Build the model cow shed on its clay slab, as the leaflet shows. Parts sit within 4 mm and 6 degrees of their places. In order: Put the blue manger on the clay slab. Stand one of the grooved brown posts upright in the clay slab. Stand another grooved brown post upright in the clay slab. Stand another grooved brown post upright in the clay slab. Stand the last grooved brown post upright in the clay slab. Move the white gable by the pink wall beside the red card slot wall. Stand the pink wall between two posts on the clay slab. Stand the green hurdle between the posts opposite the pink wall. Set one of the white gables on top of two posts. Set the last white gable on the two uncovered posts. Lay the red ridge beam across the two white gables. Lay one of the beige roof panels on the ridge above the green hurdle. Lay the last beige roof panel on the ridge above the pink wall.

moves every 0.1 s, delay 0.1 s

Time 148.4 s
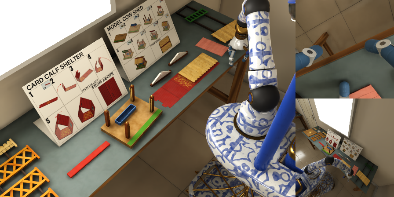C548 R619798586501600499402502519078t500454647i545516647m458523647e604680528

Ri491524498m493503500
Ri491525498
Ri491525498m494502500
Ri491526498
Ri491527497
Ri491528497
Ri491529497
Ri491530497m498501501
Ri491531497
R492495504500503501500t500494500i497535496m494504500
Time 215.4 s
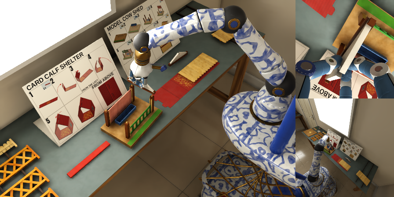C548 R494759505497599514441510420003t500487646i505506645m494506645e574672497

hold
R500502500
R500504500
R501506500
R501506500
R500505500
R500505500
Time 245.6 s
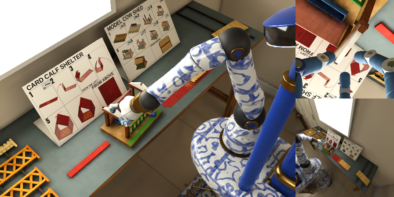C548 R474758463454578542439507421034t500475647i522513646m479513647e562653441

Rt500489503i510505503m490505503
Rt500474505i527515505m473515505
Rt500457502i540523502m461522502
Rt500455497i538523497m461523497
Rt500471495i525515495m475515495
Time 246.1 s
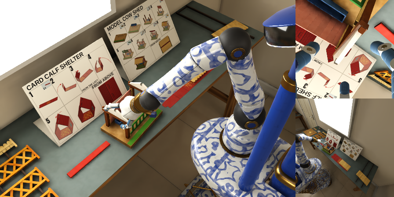C548 R474758463454578542439507421106t500439651i553530652m447530652e563653441

Rt500487496
Rt500496498
hold
hold
Rt500508500i497498499m503498499
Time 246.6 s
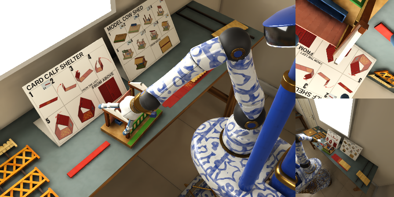C548 R474758463454578542439507421142t500418646i571541647m430541647e563653441

Rt500514500i492495499m508495499
Rt500512500i491494499m509495499
Rt500508500i490494500m509495500
Rt500505500i490494500m510494500
Rt500504500i489494500m510494500
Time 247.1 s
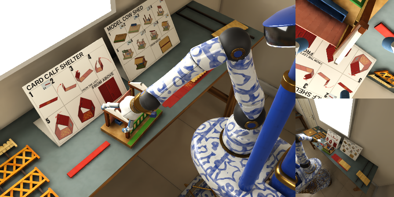C548 R474758463454578542439507421119t500433647i559534647m441534647e563653441

Rt500505500i491495500m509495500
Rt500506500i496498500m504498500
Rt500507500i497499500m503498500
Rt500498500i496498500m504498500
Rt500496500i499500500m501500500
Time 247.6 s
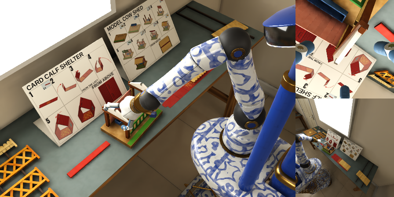C548 R474758463454578542439507421098t500442647i549528647m451528647e563653441

Rt500503500m501500500
Ri496497500m504497500
Rt500503500i501500500m499500500
Rt500502500i501500500m499500500
Rm498501500
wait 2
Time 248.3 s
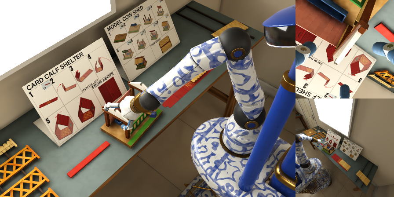C548 R474758463454578542439507421094t500444647i548527647m452527647e563653441

R502492496499497498500t500503500i496498500m503498500
R504484492499494495500t500509500i492495500m508495500
R501479487498489492500t500511499i490494498m510494498
R494480483497484489500t500511497i490494495m510494495
R481488477497478487500t500511492i490494490m510494490
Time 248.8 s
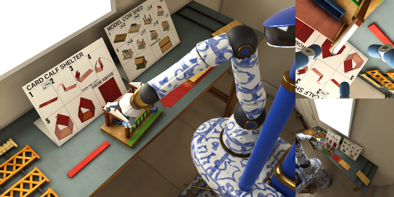C548 R474752459457583535449510415075t500454646i539522645m461522645e567651442

R469498473497473487500t500511489i495497494m505497494
R462511473499470489500t500505494i496498494m504498494
R462522476501469491500t500502496i497499495m503499495
R464532479504468492500t500500499i497499496m503499496
R466539481505468492500
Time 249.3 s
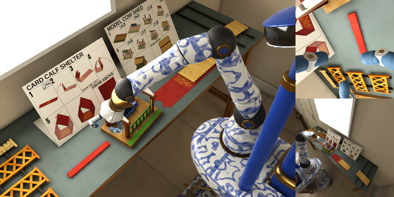C548 R458756445464593513499514401052t500465636i529517635m471517635e554657448

R469544484506469490500t500502499
R473545487506470489500t500501502i496497498m504497498
R478546490504471487500t500499501i501500500m500499500
R483544492502474485500t500500499i500499500m501500500
R488538496500478485500t500501497i502501501m498501501
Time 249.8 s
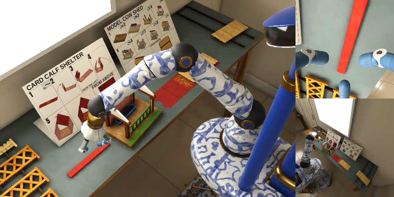C548 R445779437481598505553514416049t500466636i527516633m473515633e529678455

R492531497499483487500
R495524498499488491500
R497519499499492494500
R499511500499496497500
hold
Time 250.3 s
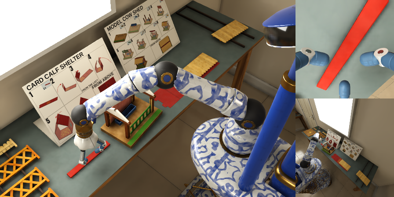C548 R442793436500600500573500432050t500467634i529516634m472516634e516699456

hold
hold
hold
R501502500
R501504500
R501505500
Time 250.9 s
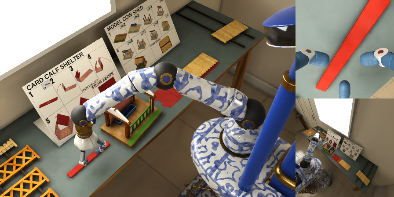C548 R442793436500600500574500432050t500467634i529516634m472516634e515700456

R501505499
R501505499501500499500
R501505499
R501505499
R502505500
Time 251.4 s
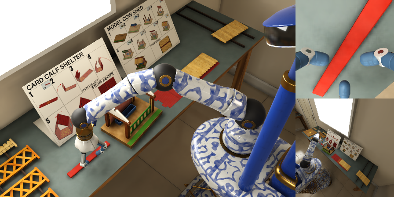C548 R442796435501600501574500432050t500467634i529516634m472516634e514701456

R501506500
R501506500500501500500
R501505500
R501505500
R500505500
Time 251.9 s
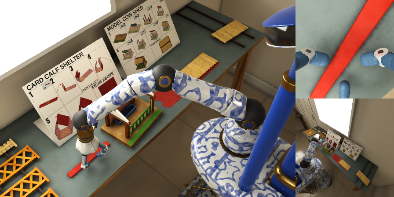C548 R443799435501600501573500432050t500467634i529516634m472516634e514702456

R500505500
R500505500
R500505500
R500505500
R500504500
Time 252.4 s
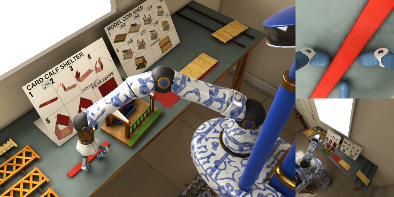C548 R443802435501600501573500432050t500467634i529516634m472516634e513704455

R500499500
hold
hold
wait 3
R500502500t500504499i496498499m504498499
R500503500t500510499i491495499m509496499
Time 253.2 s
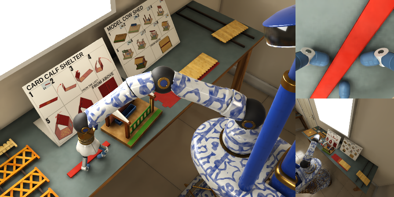C548 R443802435501600501573500432050t500467634i529516634m471516634e513704455

R500503500t500511499i490494499m510495499
Ri495498500m505497500
Rt500501500i496497500m504497500
Rt500502499i499498499m501498499
Rt500504498i497497498m503497498
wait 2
